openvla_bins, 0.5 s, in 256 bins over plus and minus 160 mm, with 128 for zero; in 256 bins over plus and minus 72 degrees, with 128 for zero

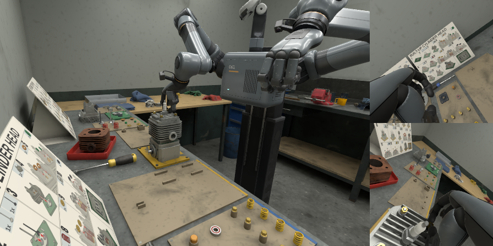R -65 -47 830, -5 95 30, -45 -29 84, 0, tips 16 35 107, 25 55 109, 6 45 64, -14 42 56. L 200 -65 442, -3 96 29, 77 -16 62, 6, tips 17 -30 108, 25 -62 109, 6 -44 75, -13 -40 66. Base. Camera 379, 4 -95 -29

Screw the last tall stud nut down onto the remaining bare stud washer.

124 126 129 131 50 103 13 127 121 130 129 136 130 128 128 128 128 128 128 128 128 128 128 128 128 16 128 128 128 128 128 128 128 128 128 128 128 128 128 128 128
